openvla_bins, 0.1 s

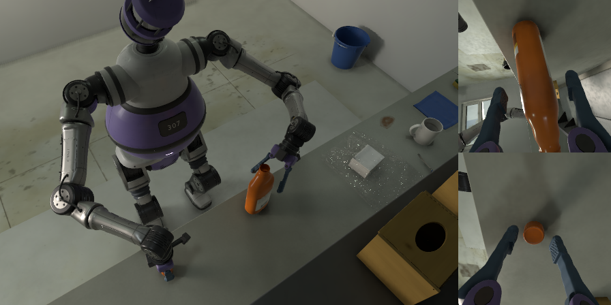R -201 362 1115, -4 58 82, 39 76 -52, 56. L 131 94 1214, -54 82 19, 74 56 -36, 100. Camera 1168, 4 -58 -81

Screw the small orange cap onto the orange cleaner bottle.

127 131 132 128 128 128 143 122 135 127 128 128 128 255
